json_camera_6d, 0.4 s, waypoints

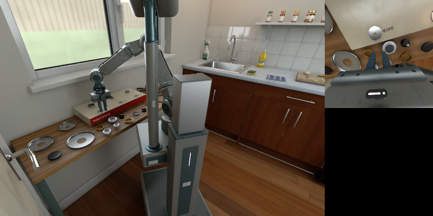R -381 10 1009, -1 88 48, 77 -30 56, 18. Base. Camera 605, 0 -88 -48
{"arm": {"position": [-0.381, 0.010, 1.009], "rotation": [-0.633, -0.373, 0.678, 0.774, -0.297, 0.559], "gripper": 0.018}, "base": [0.000, 0.000, 0.000]}

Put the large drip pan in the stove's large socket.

{"arm": {"position": [-0.417, 0.113, 0.904], "rotation": [-0.666, -0.359, 0.654, 0.746, -0.314, 0.587], "gripper": 0.018}, "base": [0.000, 0.000, 0.000]}
